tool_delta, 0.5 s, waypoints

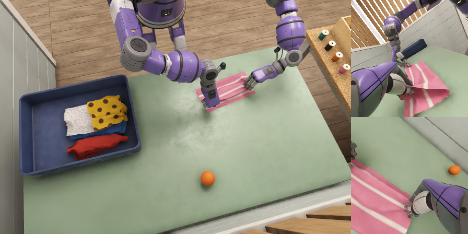R 165 1001 486, -10 94 31, 39 33 -86, 0, tips 19 48 124, 16 57 127, 5 40 122, -13 47 122. L 360 1000 570, -35 93 -11, 84 37 39, 0, tips 16 -48 124, 22 -56 127, 3 -46 125, -13 -47 122. Base. Camera 1040, 1 93 37, 100 -1 0

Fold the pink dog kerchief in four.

R500505503502500500500t499522490i503481492m500499499 L495502505500500499500t502475488i497519493m501507496r500500500
